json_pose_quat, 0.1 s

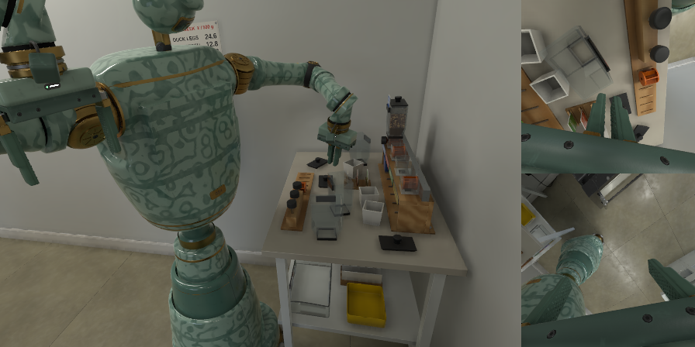R 250 -341 456, 0 0 -100, 0 -100 0, 110. L 327 360 170, -17 11 -98, -98 5 18, 9. Base. Camera 730 -490 610, -58 68 -45, 79 61 -10
{"right": {"position": [0.250, -0.341, 0.456], "rotation": [0.001, -1.000, 0.001, 0.002], "gripper": 0.110}, "left": {"position": [0.327, 0.360, 0.170], "rotation": [0.027, 0.682, -0.724, -0.098], "gripper": 0.009}, "base": [0.000, 0.000, 0.000]}

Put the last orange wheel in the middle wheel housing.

{"left": {"position": [0.297, 0.358, 0.164], "rotation": [0.076, 0.570, -0.810, -0.113], "gripper": 0.010}}
